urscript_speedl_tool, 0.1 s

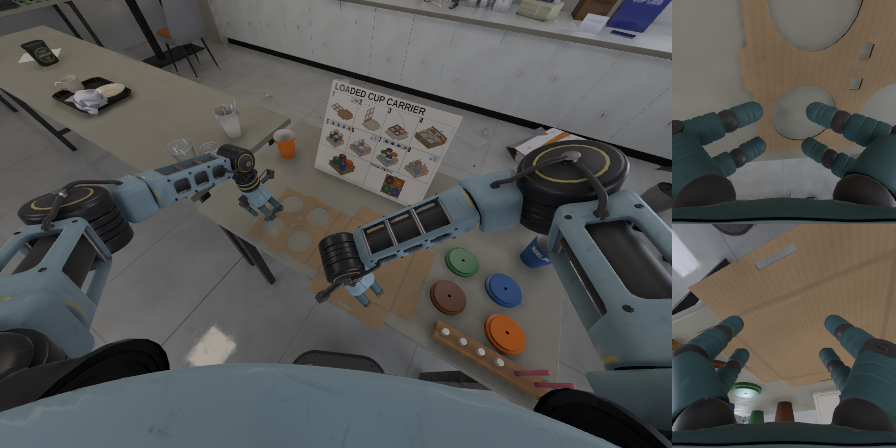R 59 560 200, 23 96 16, -59 1 81, 74, tips 19 -45 131, 19 45 131, -19 45 131, -19 -45 131. L -224 605 435, 11 99 -6, 86 -12 -49, 32, tips 19 25 109, 19 -24 109, -19 -24 109, -19 24 109. Base. Head 6 56. Camera 631, 0 83 55, 100 0 0

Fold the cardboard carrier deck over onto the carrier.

speedl(in_tool([0.020, 0.004, 0.027, -0.21, -0.04, -0.71]), a=5) # right
rq_move(86) # right
set_thumb([0.000, 0.000, 0.000]) # right
set_index([0.000, 0.000, 0.000]) # right
set_middle([0.000, 0.000, 0.000]) # right
set_ring([0.000, 0.000, 0.000]) # right
speedl(in_tool([0.000, 0.000, 0.000, 0.00, 0.00, 0.00]), a=5) # left
rq_move(181) # left
set_thumb([0.000, 0.000, 0.000]) # left
set_index([0.000, 0.000, 0.000]) # left
set_middle([0.000, 0.000, 0.000]) # left
set_ring([0.000, 0.000, 0.000]) # left
set_base([0.000, 0.000, 0.00])
set_head([0.00, 0.00])
